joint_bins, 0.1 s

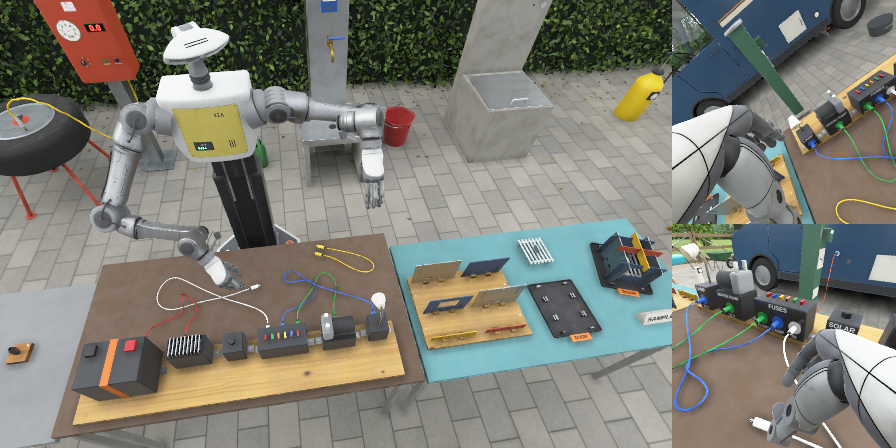R joints 30 36 -70 111 12 -45 86, 513 27 902, -13 53 -84, 97 23 0, 11, tips 17 32 122, 18 71 124, 7 47 80, -11 43 71. L joints -9 72 37 134 75 -90 31, 441 510 1243, 0 0 -100, -100 0 0, 104, tips 9 10 133, 25 -112 135, 6 -113 135, -11 -113 131. Torso joints 866. Base. Camera 1229 276 2114, -60 10 -79, 16 99 1

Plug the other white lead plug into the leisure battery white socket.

124 125 127 118 124 136 127 27 128 128 128 128 128 128 128 128 128 128 128 128 128 128 128 128 128 128 128 255 128 128 128 128 128 128 128 128 128 128 128 128 128 128 128 128
